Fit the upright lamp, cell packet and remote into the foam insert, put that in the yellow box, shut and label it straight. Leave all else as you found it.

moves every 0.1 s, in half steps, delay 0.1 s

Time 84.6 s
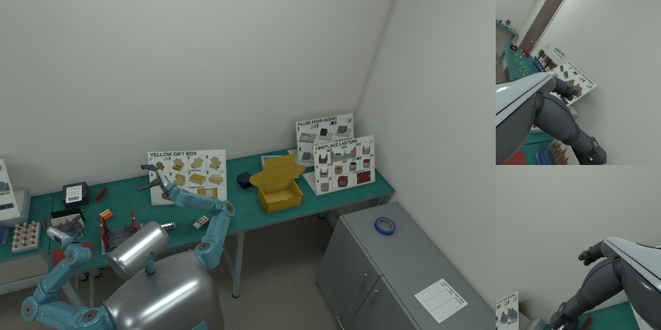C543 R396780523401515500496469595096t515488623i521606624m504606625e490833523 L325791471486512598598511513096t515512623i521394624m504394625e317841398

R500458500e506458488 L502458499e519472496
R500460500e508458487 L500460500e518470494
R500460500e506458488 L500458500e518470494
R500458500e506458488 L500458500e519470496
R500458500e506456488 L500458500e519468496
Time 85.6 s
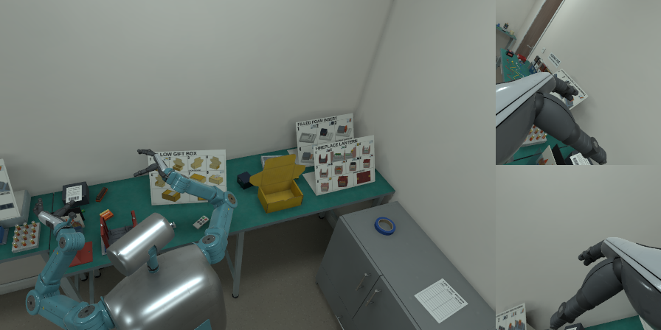C543 R396757523401515500496469595096t515488623i521606624m504606625e492810516 L325768471486512598598511513096t515512623i521394624m504394625e327824397

R500458500e503456490 L500458500e516466498
R500460500e503458490 L500460500e516468498
R500462500e504460489 L500462500e515468496
R500458500e503458490 L500458500e516464498
R500456500e503456490 L500456500e517464500
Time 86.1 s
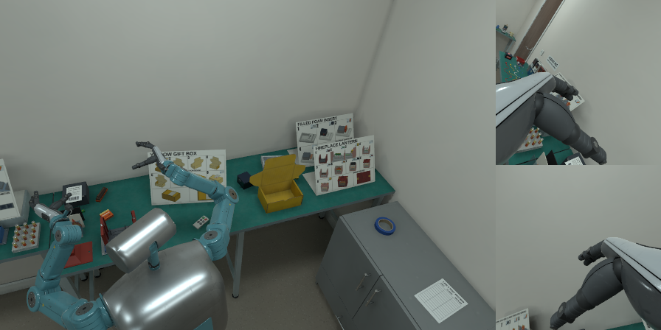C543 R396746523401515500496469595096t515488623i521606624m504606625e494799514 L325757471486512598598511513096t515512623i521394624m504394625e331815396

R500460500e504456492 L500460500e516464498
R500462503e504458492 L500462500e514466499
R500460503e502458493 L500460500e514466499
R500460500e501458492 L498460501e514466499
R500460500e502458493 L498462501e514466499
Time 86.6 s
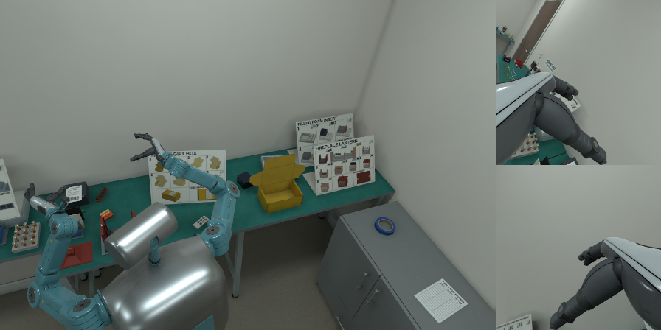C543 R395735523401515500496469595096t515488623i521606624m504606625e494787512 L325746471486512598598511513096t515512623i521394624m504394625e335806396

R500462500e502460493 L500462500e516466501
R498460501e501458494 L500460500e515464504
R500460500e501458494 L500460500e514464502
R500462500e501460494 L500462500e514466502
R500464500e502462493 L500464500e514466502
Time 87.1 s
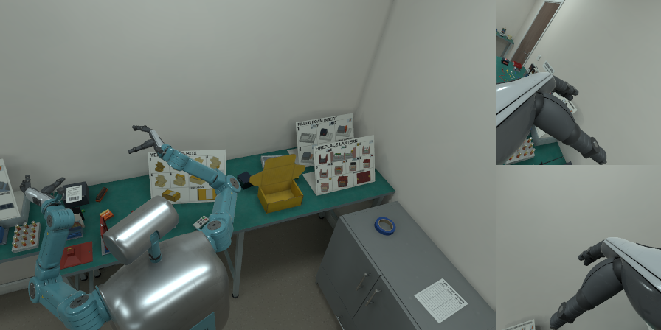C543 R395724523401515500496469595096t515488623i521606624m504606625e495776510 L325735471486512598598511513096t515512623i521394624m504394625e339797396

R498462501e501460494 L500462503e514466502
R498460501e501458494 L498460501e515464504
R500460500499500498500e501460494 L500460500e515464504
R501460502e501458494 L500460500e515464504
R501460502e501458494 L500460500e516464505
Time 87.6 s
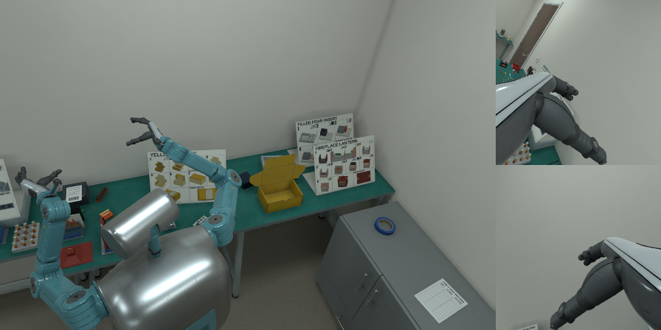C543 R395714523401515500496470595096t515488623i521606624m504606625e495766508 L325725471486512598599511513096t515512623i521394624m504394625e343788397

R500460500e502458496 L500460500e516464505
R500460500e502458496 L498460501e518464507
R498462501e502460496 L498462501499500498500e518466507
R498462501e502460496 L500462500e519466508
R500462500e502460496 L500462500e520468507
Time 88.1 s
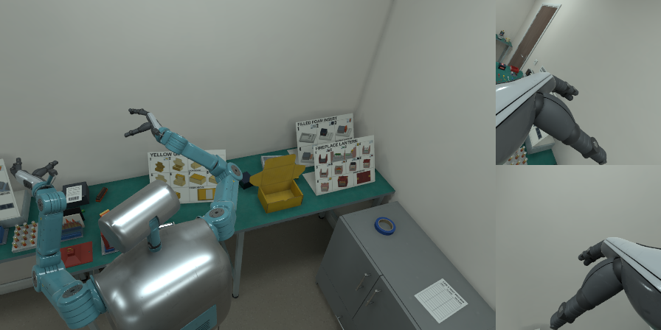C543 R395703523401515500496470595096t515488623i521606624m504606625e496755507 L325715471486512598599511513096t515512623i521394624m504394625e347778398

R500466500e504462495 L501466502e522470506
R500474500e505468496 L500474500e522476503
R500480503e503476498 L500480500e520486507
R500488503e502486499 L498486501e521492512
R498494501 Le517498512
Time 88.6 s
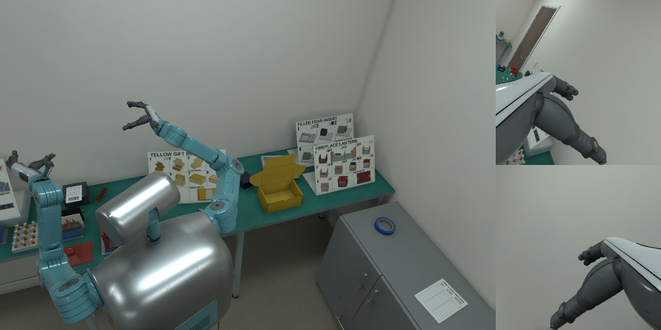C543 R395695524401515500496470595096t515488623i521606624m504606625e497746506 L325707471486512598599511513096t515512623i521394624m504394625e352772400

hold
hold
hold
hold
hold
E490501
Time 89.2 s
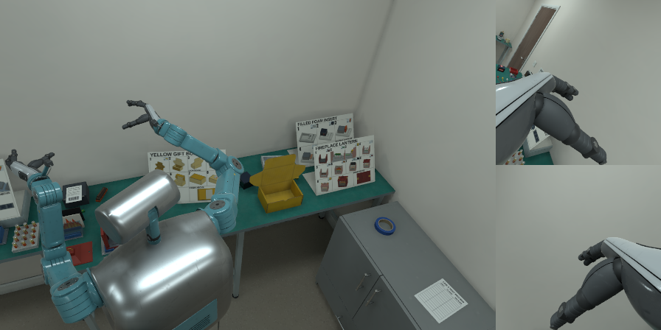C543 R395695524401515500496470595096t515488623i521606624m504606625e496745506 L324706472486512598599511513096t515512623i521394624m504394625e355771401

E467502
E436503
E404505
E377506
E360507
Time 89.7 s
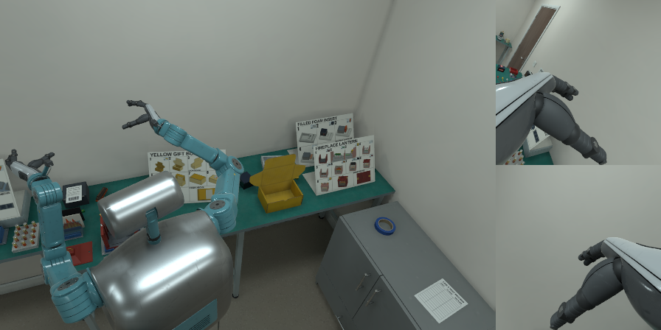C543 R395695524401515500496470595096t515488623i521606624m504606625e496745506 L324706472486512598599511513096t515512623i521394624m504394625e355771401

E354507
E360507
E377507
E404505
E439503
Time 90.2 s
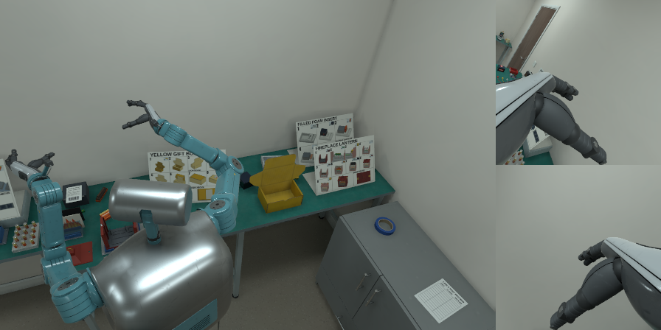C543 R395695524401515500496470595096t515488623i521606624m504606625e496745506 L324706472486512598599511513096t515512623i521394624m504394625e354771401

hold
hold
hold
hold
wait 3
E510501
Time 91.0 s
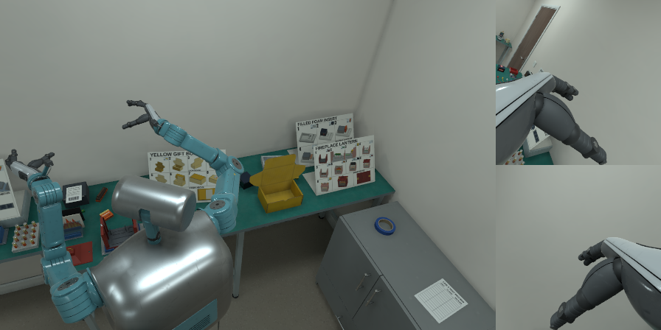C543 R395695524401515500496470595096t515488623i521606624m504606625e496745506 L324706472486512598599511513096t515512623i521394624m504394625e354771401

E533501
E565502
E598503
E624504
E639504
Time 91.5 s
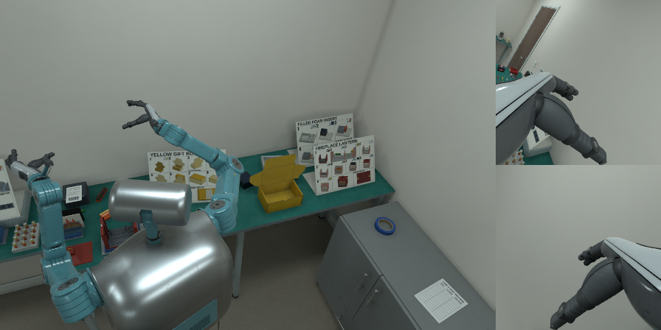C543 R395695524401515500496470595096t515488623i521606624m504606625e496745506 L324706472486512598599511513096t515512623i521394624m504394625e355771401

E643504
E634504
E614504
E584503
hold
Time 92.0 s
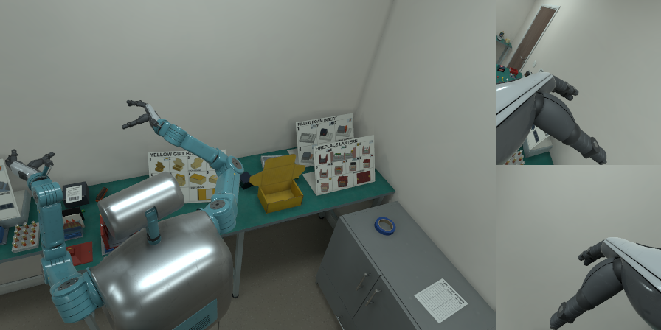C543 R395695524401515500496470595096t515488623i521606624m504606625e496745506 L324706472486512598599511513096t515512623i521394624m504394625e354771401

hold
hold
hold
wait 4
Li499500500m500508500
Li497500500m500530494
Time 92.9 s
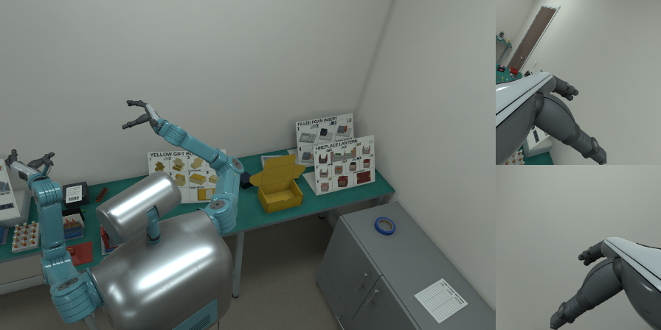C543 R395695524401515500496470595096t515488623i521606624m504606625e496745506 L324706472486512598599511513096t515512623i521394624m504394625e354771401

Li495500500m501553474
Li495500500m502551453
Lm501530457
hold
hold
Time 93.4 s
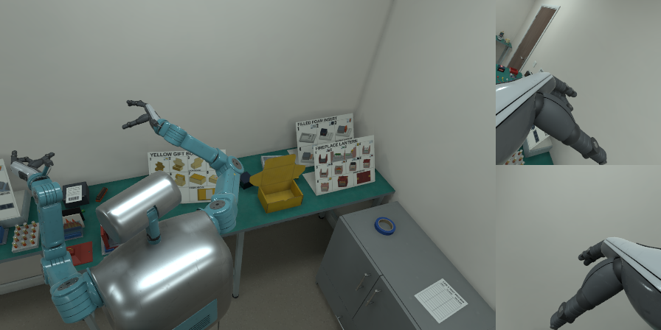C543 R395695524401515500496470595096t515488623i521606624m504606625e496745506 L324706472486512598599511513072t515512623i516395624m505454583e354771401

hold
L496522495491502502500t500499500i500504501e486504480
L492546491481502503500t500494502i500512502e466506458
L487570485473504502500t500489501i500517501e459510440
L483586480466504500500t500485501e468516441
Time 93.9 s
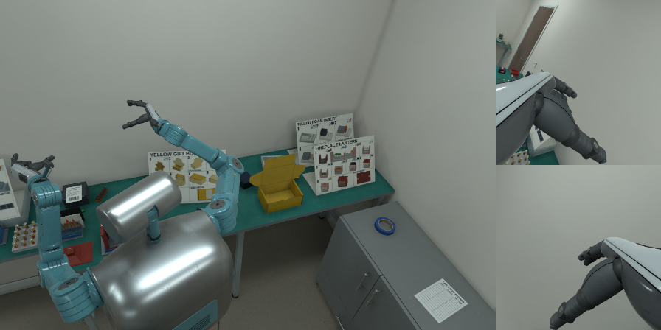C543 R395695524401515500496470595096t515488623i521606624m504606625e497745506 L324710471486518597598513512067t515511623i515400625m506456575e351772397

L483596477462506501500i500504500e480522443
L483598477460506503500t500499500i500504500m501500499e486522446
L483596480460506503500t500489501i501514500m501500497e488518449
L482598482460504503500t500499500i500501500m500500499e491516452
R500500500 L482598482460504503500t500489500i500507500m500501499e492514454
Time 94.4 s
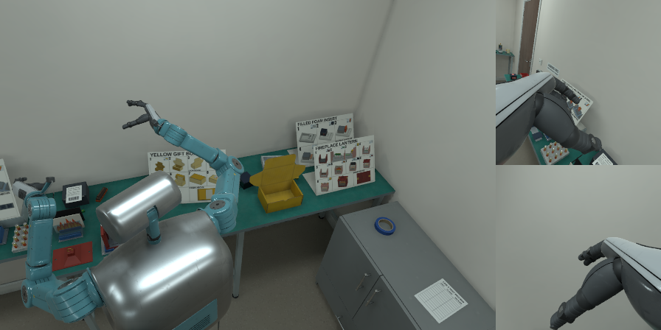C543 R395695524401515500496470595096t515488623i521606624m504606625e497745506 L319736465490549586599517502045t515497625i516416625m506456574e346777382

L483598480460506503500t500501499i500493500m500500501
L485596479460506503500i500495500m500500501
L485598479460504503500
L489596478460504503500t500502500
L489594475460506503500
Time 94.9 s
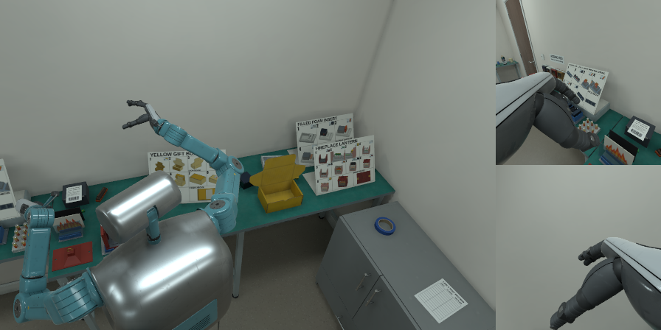C543 R395695524401515500496470595096t515488623i521606624m504606625e497745506 L315763459491577564598519491043t515493624i515413626m506456574e344781371

L493594474462506501500e495502470
L495594473463506503500e495502473
L494596471461504504500
L493594474460504503500
L493594474460504503500
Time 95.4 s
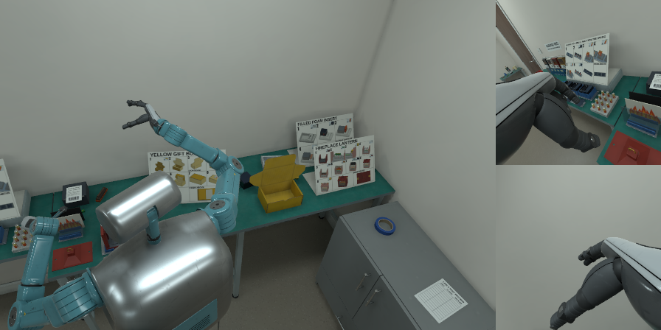C543 R395695524401515500496470595096t515488623i521606624m504606625e497745506 L313789451491594534597516480044t515494625i515413626m506456574e344782364

L495596473460506503500
L495594473463506503500
L496588474466504503500
L497572481471504503500e504502505
L498550486480504501500
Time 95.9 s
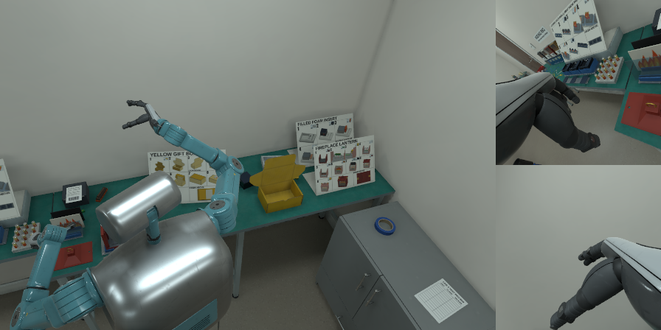C543 R395695524401515500496470595096t515488623i521606624m504606625e497745506 L312814442489599500595510471044t515494625i515413626m506456574e346784363

L498524491490502501500
L500508497
hold
hold
B501500499
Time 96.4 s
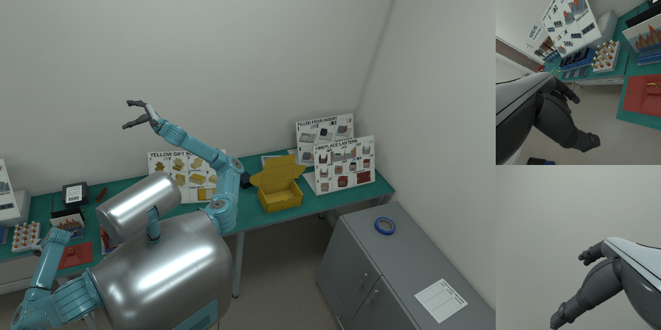C543 R395695524401515500496470595096t515488623i521606624m504606625e497745506 L311821440489599490595508469044t515494625i515413626m506456574e346784364

B507498494
B517494485
L498502504 B530489475
B541485465
B550481458
